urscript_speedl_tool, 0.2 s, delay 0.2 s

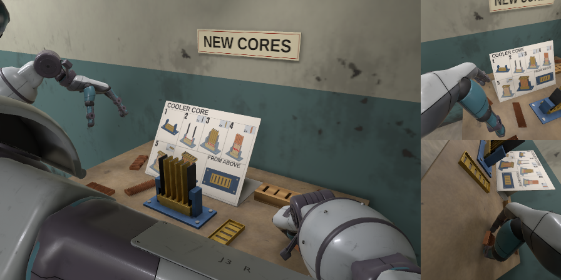R 235 592 707, 44 87 23, -46 0 89, 25, tips 21 26 153, 22 90 154, 9 54 91. L -369 358 1109, 35 91 -24, -58 0 -82, 119, tips 21 14 152, 30 -130 154, 6 -130 154. Base. Camera 612, 0 38 93, 100 1 0

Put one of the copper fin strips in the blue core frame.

speedl(in_tool([0.000, 0.000, 0.000, 0.00, 0.00, 0.00]), a=5) # right
rq_move(190) # right
set_thumb([0.004, 0.014, 0.000]) # right
set_index([0.002, -0.007, -0.001]) # right
set_middle([0.000, 0.000, 0.000]) # right
speedl(in_tool([0.000, 0.000, 0.000, 0.00, 0.00, 0.00]), a=5) # left
rq_move(0) # left
set_thumb([0.000, 0.000, 0.000]) # left
set_index([0.000, 0.000, 0.000]) # left
set_middle([0.000, 0.000, 0.000]) # left
set_base([0.000, 0.000, 0.00])
